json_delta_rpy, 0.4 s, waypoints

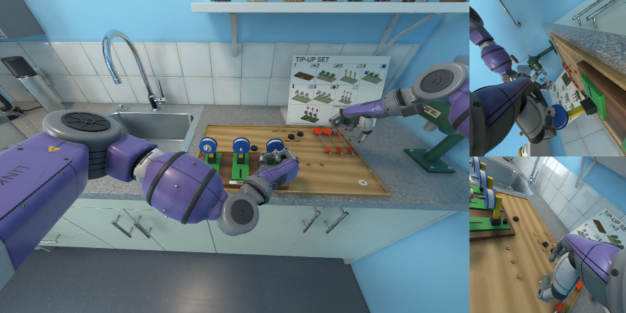R 579 -329 118, 0 0 -100, 82 57 0, 20, tips 17 23 106, 17 72 108, 6 44 74, -10 40 66. L 492 -102 128, 100 0 -4, 0 99 -11, 9, tips 18 -30 107, 18 -62 108, 6 -45 64, -10 -42 57. Base. Head 2 44. Camera 163 3 423, 72 3 -69, 4 -100 0

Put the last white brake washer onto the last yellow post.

{"right": {"position": {"x": -0.1, "y": 0.2, "z": 0.2}, "grip": 0.22, "thumb": {"thumb_x": -0.1, "thumb_y": 0.0, "thumb_z": 0.0}, "index": {"index_x": -0.2, "index_y": 0.1, "index_z": 0.0}, "middle": {"middle_x": 0.0, "middle_y": 0.0, "middle_z": 0.1}, "ring": {"ring_x": 0.0, "ring_y": -0.4, "ring_z": -0.5}}, "left": {"position": {"x": 6.4, "y": -2.2, "z": -2.8}, "rotation": {"roll": 0.6, "pitch": -2.5, "yaw": -0.5}, "grip": 0.00, "thumb": {"thumb_x": 0.5, "thumb_y": -2.7, "thumb_z": -1.7}, "index": {"index_x": 0.8, "index_y": 4.7, "index_z": -2.0}, "middle": {"middle_x": 0.0, "middle_y": 0.0, "middle_z": -0.1}, "ring": {"ring_x": 0.1, "ring_y": 0.8, "ring_z": 0.6}}, "base": {"forward": 0.1, "left": 0.0, "turn_left": 0.0}}
